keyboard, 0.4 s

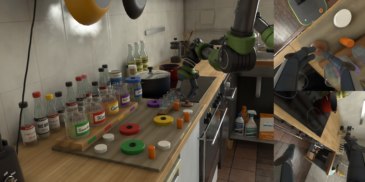R 502 231 1513, -24 65 72, -21 -76 62, 126, tips 0 -75 146, 12 74 147, -12 74 147. L 218 402 1234, 0 100 0, -93 0 -37, 20, tips 0 19 145, 12 -18 146, -12 -18 147. Base. Camera 460, -2 28 96, 100 6 0

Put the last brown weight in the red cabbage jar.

L> f10
